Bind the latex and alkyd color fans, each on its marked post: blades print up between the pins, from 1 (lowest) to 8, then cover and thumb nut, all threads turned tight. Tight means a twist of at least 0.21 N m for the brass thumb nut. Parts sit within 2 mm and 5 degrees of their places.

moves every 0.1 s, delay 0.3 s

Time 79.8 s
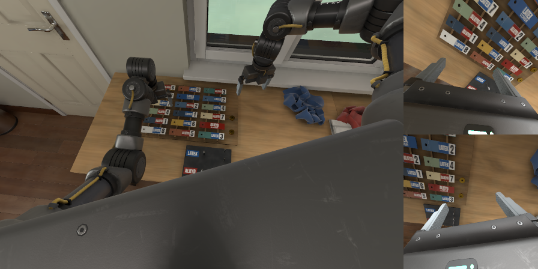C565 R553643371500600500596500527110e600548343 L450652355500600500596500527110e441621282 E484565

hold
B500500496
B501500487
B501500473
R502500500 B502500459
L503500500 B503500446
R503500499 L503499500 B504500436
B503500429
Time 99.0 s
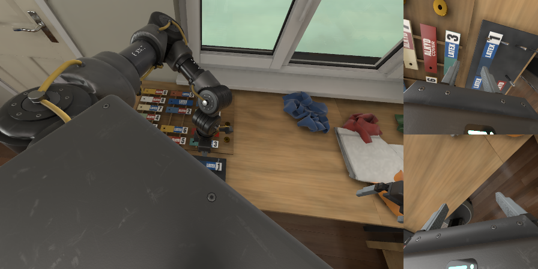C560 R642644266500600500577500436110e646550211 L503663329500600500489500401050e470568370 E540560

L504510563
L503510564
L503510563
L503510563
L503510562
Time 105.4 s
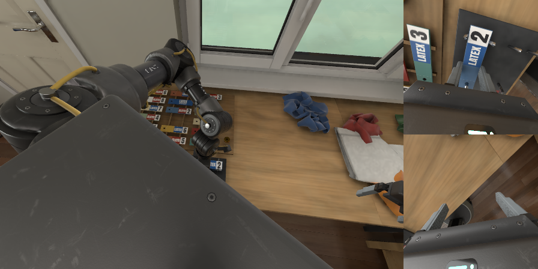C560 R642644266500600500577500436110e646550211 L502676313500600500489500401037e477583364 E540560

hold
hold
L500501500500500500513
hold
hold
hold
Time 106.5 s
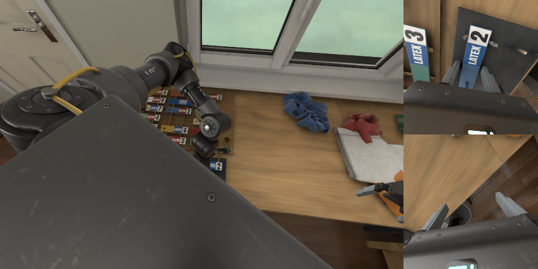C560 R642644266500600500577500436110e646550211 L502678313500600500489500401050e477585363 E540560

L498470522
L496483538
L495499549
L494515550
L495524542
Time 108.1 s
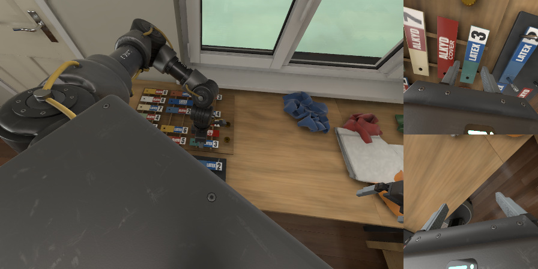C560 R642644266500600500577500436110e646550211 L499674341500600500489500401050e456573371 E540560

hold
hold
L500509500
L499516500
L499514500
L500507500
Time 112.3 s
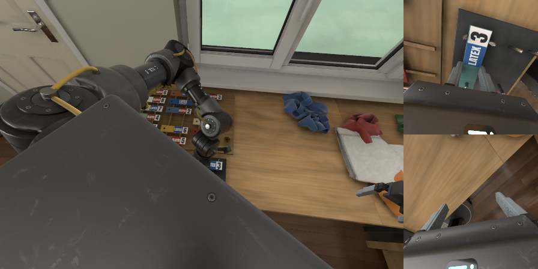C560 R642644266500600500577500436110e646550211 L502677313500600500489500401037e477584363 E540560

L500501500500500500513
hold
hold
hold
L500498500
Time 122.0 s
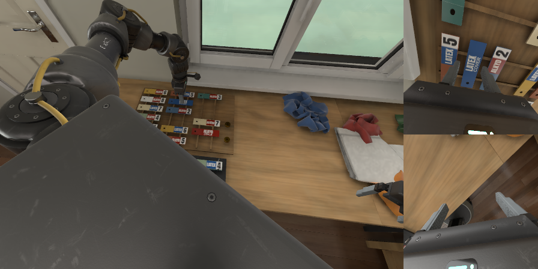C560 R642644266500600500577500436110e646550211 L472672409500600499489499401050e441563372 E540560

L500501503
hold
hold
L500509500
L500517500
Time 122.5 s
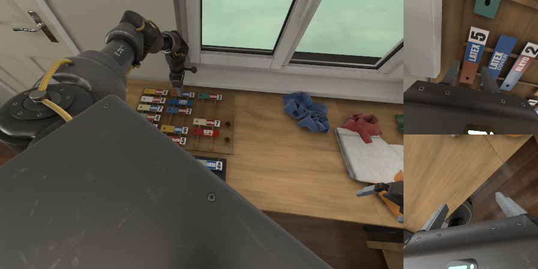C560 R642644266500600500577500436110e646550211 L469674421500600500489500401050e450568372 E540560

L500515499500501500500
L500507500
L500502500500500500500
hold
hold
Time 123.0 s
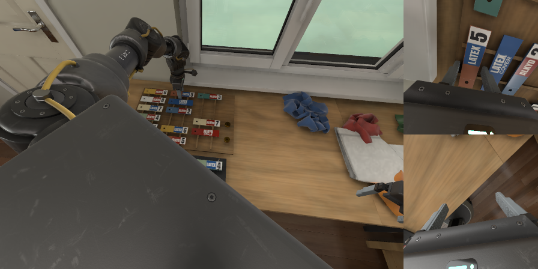C560 R642644266500600500577500436110e646550211 L469678421500600500489500401050e452573371 E540560

L500500500500500500478
hold
hold
hold
hold
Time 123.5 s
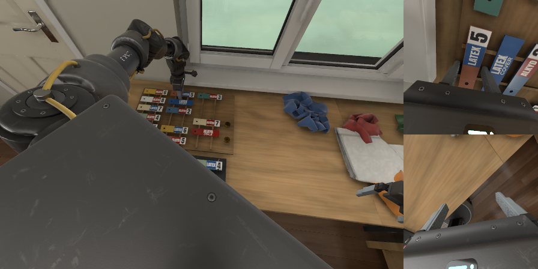C560 R642644266500600500577500436110e646550211 L469679421500600500489500401050e453573371 E540560

hold
L500493500
L500484498
L502470492
L505462482
L511466465
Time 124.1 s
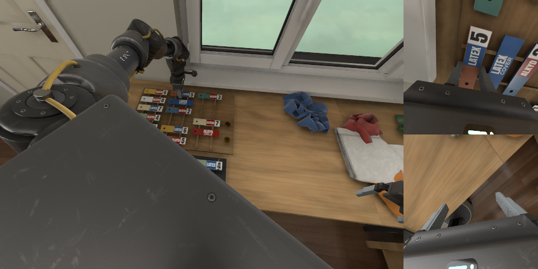C560 R642644266500600500577500436110e646550211 L469678421500600500489500401037e452572371 E540560

L516478448
L519489438
L520497437e485494498
L521500435
L520501436
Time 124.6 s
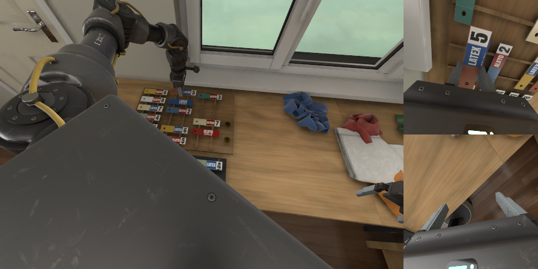C560 R642644266500600500577500436110e646550211 L473664407500600501489501401037e437558372 E540560

L520500435
L520500435
L520501435e522508503
L520501436e531507504
L520500436
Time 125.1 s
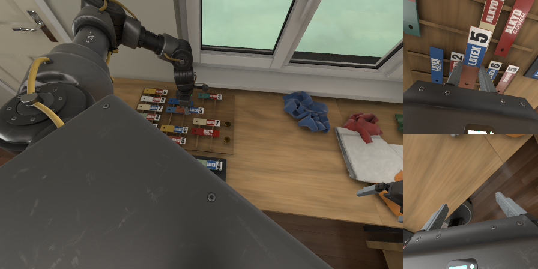C560 R642644266500600500577500436110e646549211 L482662378500600501489501401037e433558372 E540560

L520500437
L520500436
L519501437
L518502441e567516488
L516503449
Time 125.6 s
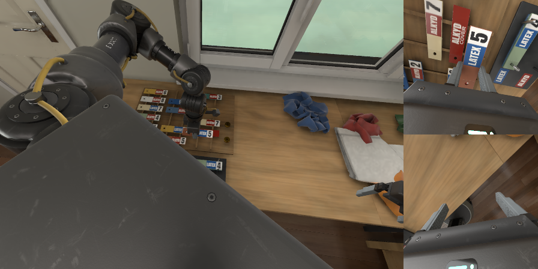C560 R642644266500600500577500436110e646550211 L493663342500600500489501401037e450563373 E540560

L511506464
L505508480
L502506493
hold
hold
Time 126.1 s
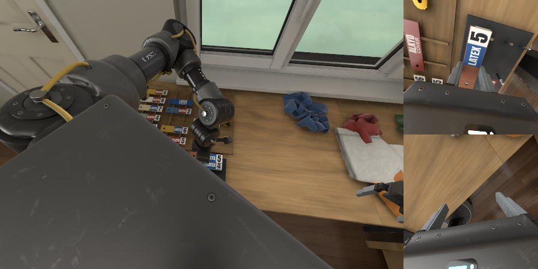C560 R642644266500600500577500436110e645550211 L502664315500600500488500401037e480572367 E540560

L500500500
hold
L499502500
L499504500
L499507500
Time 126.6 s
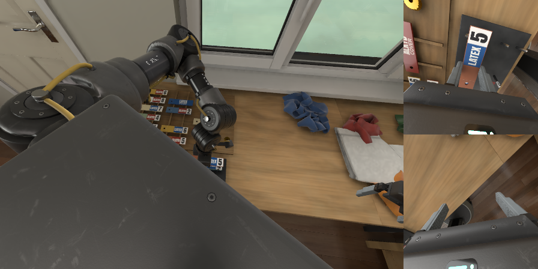C560 R642644266500600500577500436110e646550211 L502666313500600500489500401037e482574365 E540560

L500508500
L500511500
L500513500
L500514500
L500514500
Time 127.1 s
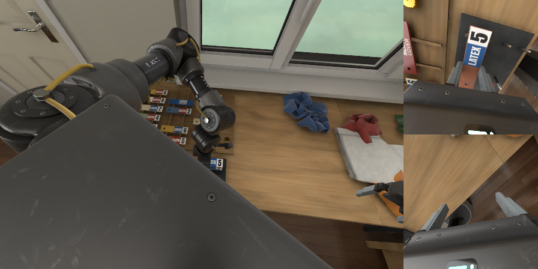C560 R642644266500600500577500436110e646550211 L502668313500600500489500401037e481576365 E540560

L500511500
L500506500
hold
hold
L500501499500500500513
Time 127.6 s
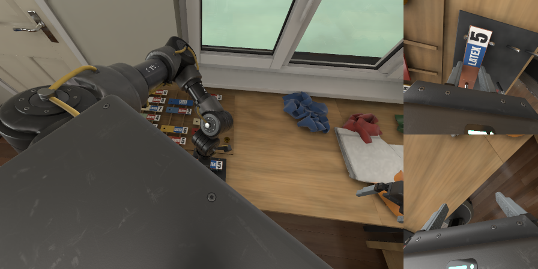C560 R642644266500600500577500436110e646550211 L502675313500600500489500401037e479582364 E540560

hold
hold
hold
L500496500
L500490500
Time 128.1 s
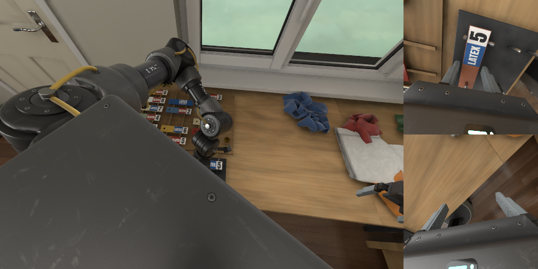C560 R642644266500600500577500436110e646550211 L502676313500600500489500401050e479582364 E540560

L498481502
L495471506
L487469515
L477478527e462473517
L467490538e438479517
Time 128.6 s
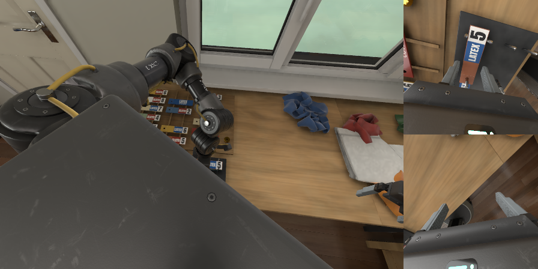C560 R642644266500600500577500436110e646550211 L502672313500600500489500401050e479579365 E540560

L461499544e422484513
L460505546
L460510547
L460513546
L460516545
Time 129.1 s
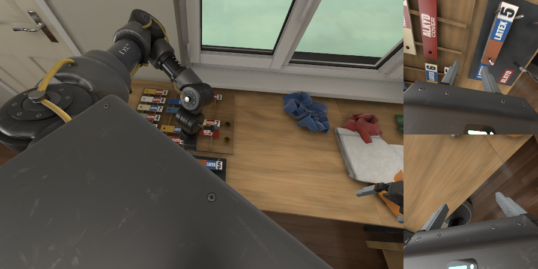C560 R642644266500600500577500436110e646550211 L488663330500600500489500401050e457568372 E540560

L463517543
L468516538e465495489
L475513530e476496492
L483508520e486497495
L490504511
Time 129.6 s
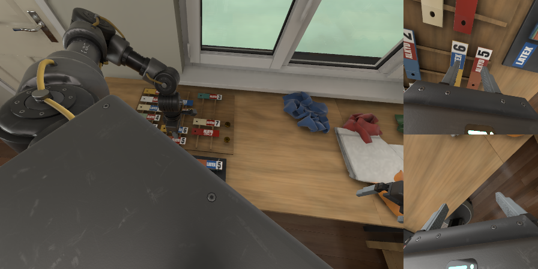C560 R642644266500600500577500436110e646550211 L468671353500600500489500401050e422565368 E540560

hold
hold
hold
L501509499
L501517500
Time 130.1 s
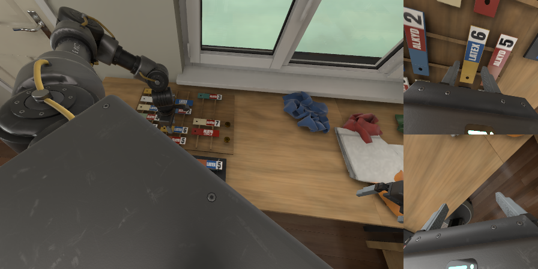C560 R642644266500600500577500436110e646550211 L461674360500600500489500401050e415563365 E540560

L500515500
L500507500
hold
hold
L500500500500500500478
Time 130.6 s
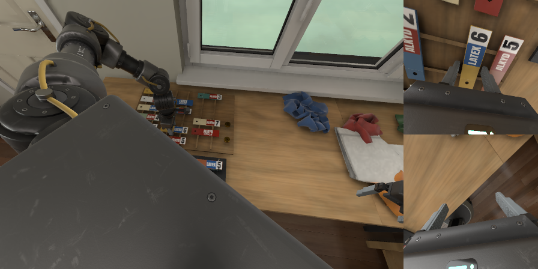C560 R642644266500600500577500436110e646550211 L462678360500600500489500401050e417566365 E540560

hold
hold
hold
hold
hold
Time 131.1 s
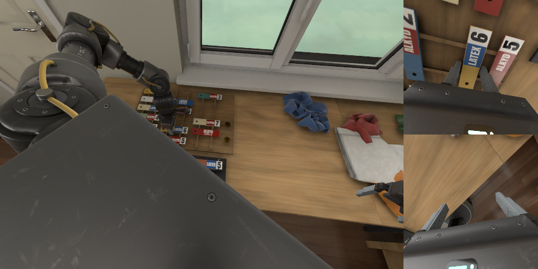C560 R642644266500600500577500436110e646550211 L462679360500600500489500401045e417566365 E540560

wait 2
L500492500
L501483498
L506469492
L514461483
L527467468e523491510
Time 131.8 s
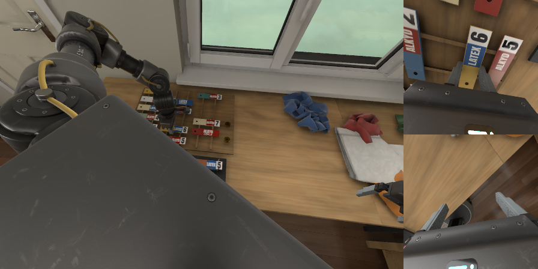C560 R642644266500600500577500436110e646550211 L462677360500600500489500401037e417566365 E540560

L539481456e548500517
L545492449
L546497447
L545500446
L545500446
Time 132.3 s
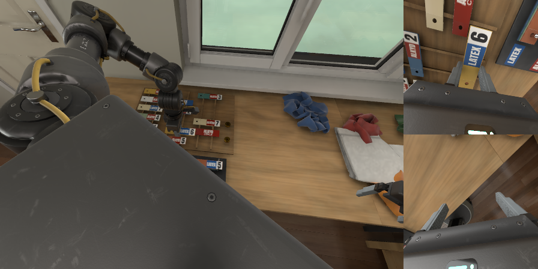C560 R643644266500600500577500436110e646550211 L474663346500600501489501401037e424561369 E540560

L542501450e590514490
L538503456
L526506470
L514508482
L505506493
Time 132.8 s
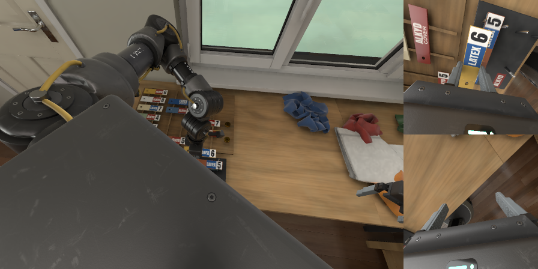C560 R642644266500600500577500436110e646550211 L495663322500600500488500401037e467570370 E540560

hold
hold
L500500500
hold
L499502500
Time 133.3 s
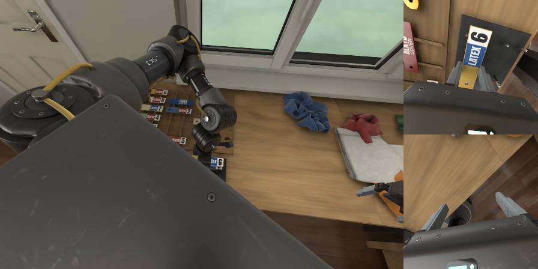C560 R642644266500600500577500436110e646550211 L503666313500600500489500401037e483574365 E540560

L499505500
L500507500
L500508501
L500510500
L500511500
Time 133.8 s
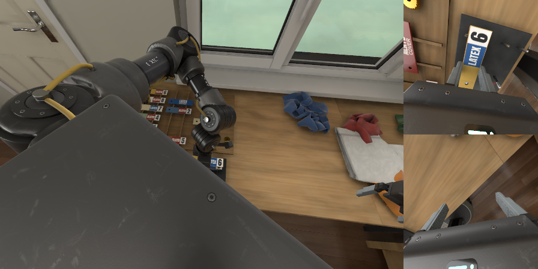C560 R642644266500600500577500436110e646550211 L502667313500600500489500401037e482575365 E540560

L500512500
L499512500
L499509500
L500506500
hold
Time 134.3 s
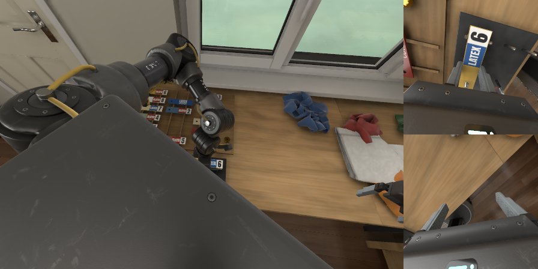C560 R642644266500600500577500436110e646550211 L502672313500600500489500401037e480579365 E540560

hold
L500501499500500500513
hold
hold
hold
L500498500
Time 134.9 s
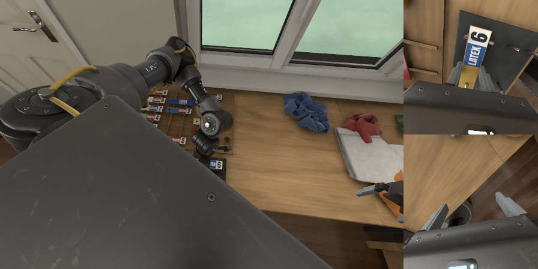C560 R642644266500600500577500436110e646550211 L502674313500600500489500401037e479581364 E540560

L500492500
L499485501
L494475507
L487470515
L475476527e460472518
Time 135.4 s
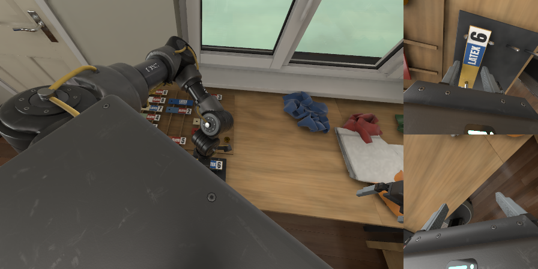C560 R642644266500600500577500436110e646550211 L502673313500600500489500401050e479581364 E540560

L464488538e434477518
L457497545e416484512
L454502548e409486504
L454505548e414486495
L455506548
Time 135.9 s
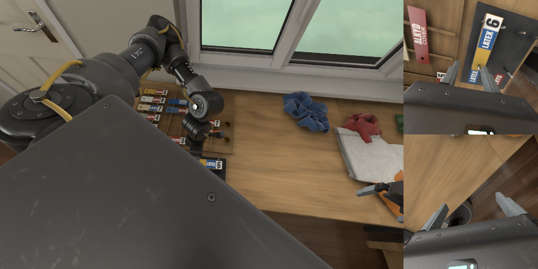C560 R642644266500600500577500436110e645550211 L495663321500600500489500401050e464569371 E540560

L456507547
L455508547
L455509548
L455509548
L455509548
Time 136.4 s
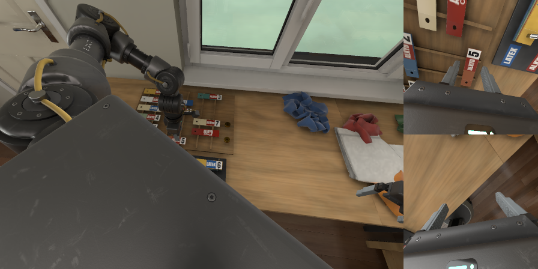C560 R642644266500600500577500436110e646550211 L470665347500600500489500401050e422563368 E540560

L456508548e479492489
L456508548
L456508548501501500500
L459508544
L463507539
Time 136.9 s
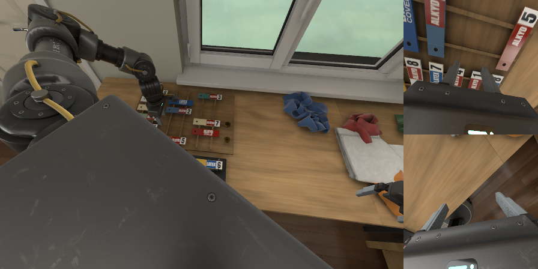C560 R642644266500600500577500436110e646550211 L447670372500600500489500401050e403559360 E540560

L475505528
L484503517
L493501508
hold
hold
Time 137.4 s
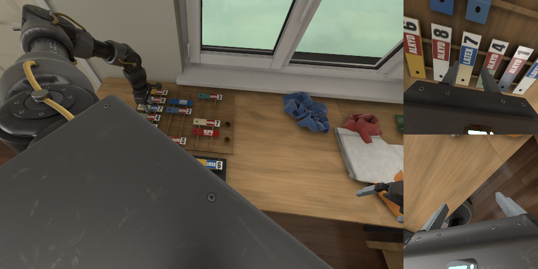C560 R642644266500600500577500436110e646550211 L427673393500600500488500401050e401559358 E540560

hold
L500509500
L500517500500499500500
L500515499
L501507500
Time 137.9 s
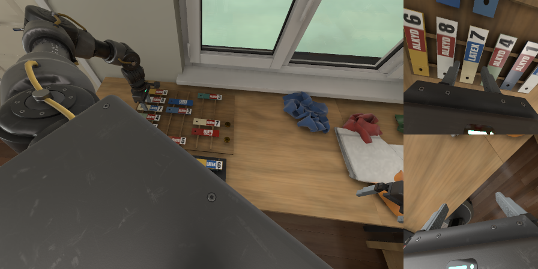C560 R642644266500600500577500436110e646550211 L425674395500600500488500401050e402560359 E540560

hold
hold
L500500500500500500478
L500500500
hold
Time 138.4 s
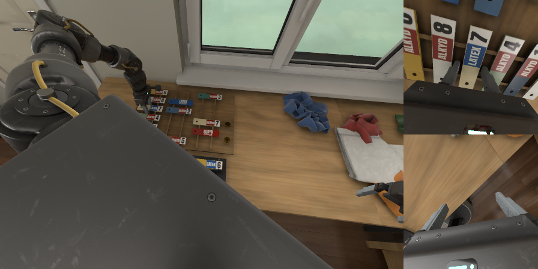C560 R642644266500600500577500436110e646550211 L425679395500600500489500401050e404563360 E540560

hold
hold
hold
L500493500
L501484499
L505471494
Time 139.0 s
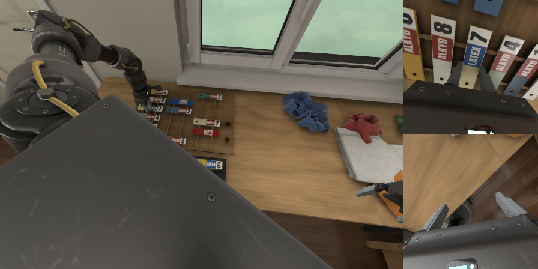C560 R642644266500600500577500436110e646550211 L425679395500600500489500401037e404563360 E540560

L512463486
L525468472
L537479460e495490498
L544490454
L546496452
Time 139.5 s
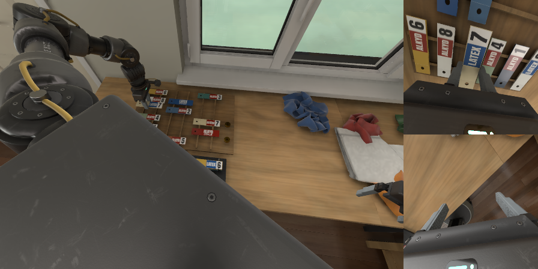C560 R642644266500600500577500436110e646550211 L428669393500600501489501401037e399558357 E540560

L545500450
L545500451
L546500451e536507520
L546500451
L546500452
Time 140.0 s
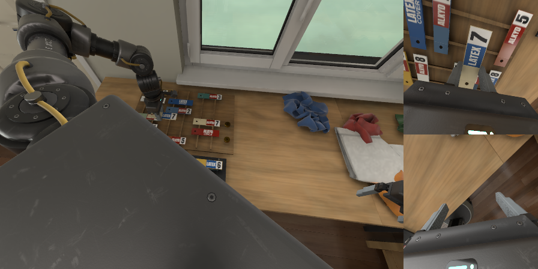C560 R642644266500600500577500436110e646550211 L449663370500600501489501401037e401556359 E540560

L545500451
L545500451e571516517
L545500451e581515512
L545500452
L545500452
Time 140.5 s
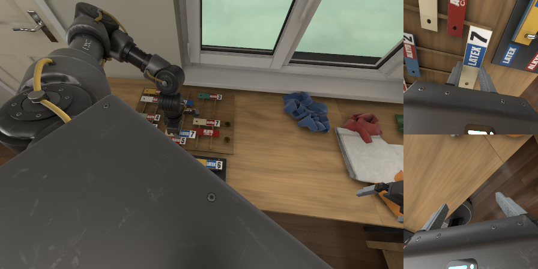C560 R642644266500600500577500436110e646550211 L475663342500600500489500401037e425562369 E540560

L541501455
L536503461
L525506473
L514508485
L504506494
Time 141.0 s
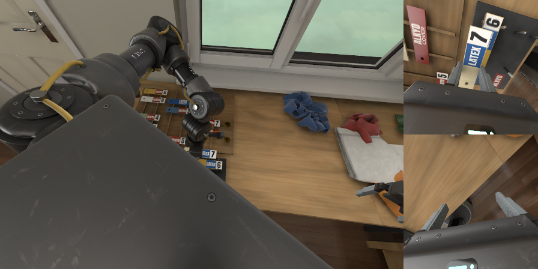C560 R642644266500600500577500436110e646550211 L497663318500600500488500401037e468571370 E540560

L501503499
hold
L500500500
hold
L500502500
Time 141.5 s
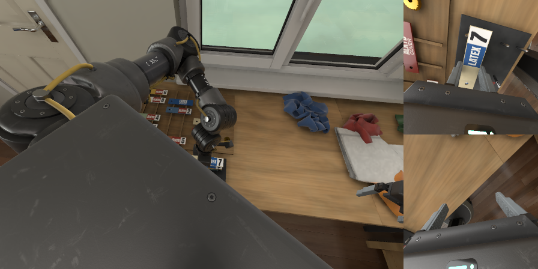C560 R642644266500600500577500436110e646550211 L503666313500600500488500401037e482575365 E540560

L500504500
L499506500
L499508500e498504499
L500513500e497507499
L500516500
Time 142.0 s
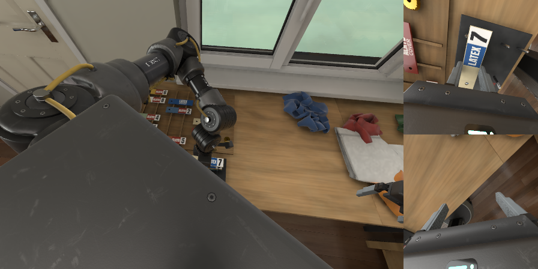C560 R642644266500600500577500436110e646550211 L503667313500600500489500401037e481576365 E540560

L500513500
L500507500
hold
L500501500
hold
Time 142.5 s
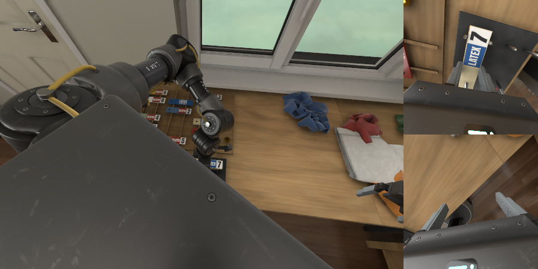C560 R642644266500600500577500436110e646550211 L502673313500600500488500401037e480580364 E540560

hold
L500501500500501500513
hold
hold
hold
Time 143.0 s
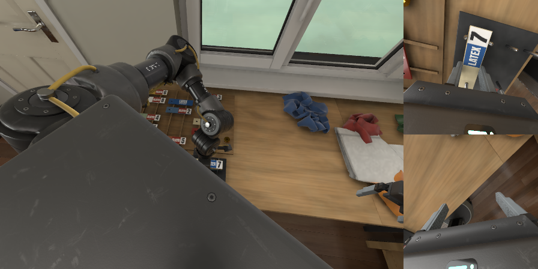C560 R642644266500600500577500436110e646550211 L502674313500600500489500401037e480581364 E540560

L500498500
L500491500
L498484501
L489475505
L476472510
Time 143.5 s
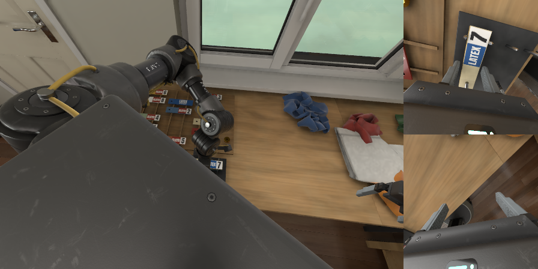C560 R642644266500600500577500436110e646550211 L502673313500600500488500401050e480581364 E540560

L462480517
L451492522
L442501525
L438506527e398493501
L437509528e391489490
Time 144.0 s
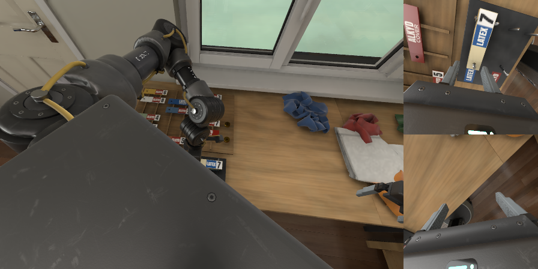C560 R642644266500600500577500436110e645550211 L494663317500600501488501401050e471572369 E540560

L438510528e394486477
L438511527500500500500e403483467
L438512527e415478463
L437512528
L439511528
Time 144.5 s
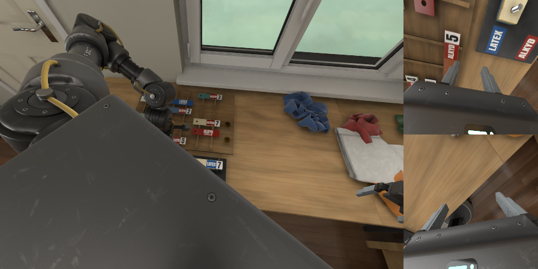C560 R642644266500600500577500436110e646550211 L460666332500600500488500401050e421568367 E540560

L442510526
L449509523
L462507518
L476504511
L489502505
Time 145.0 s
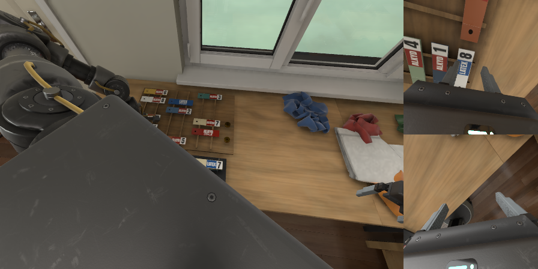C560 R642644266500600500577500436110e646550211 L432672344500600500488500401050e388557348 E540560

hold
L500500500
hold
L500501500
L501508500
L501515500
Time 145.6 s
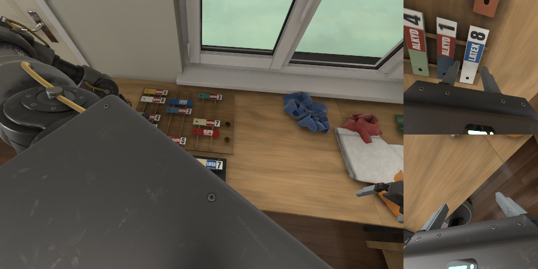C560 R642644266500600500577500436110e646550211 L420674350500600500488500401050e382555343 E540560

L500514500
L500508500500499500500
hold
hold
hold
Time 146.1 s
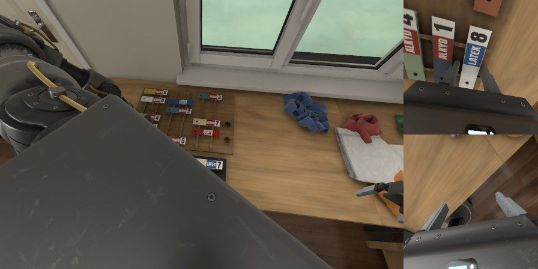C560 R642644266500600500577500436110e646550211 L420679350500600500488500401050e385557345 E540560

L500500500500500500478
hold
hold
hold
hold
hold
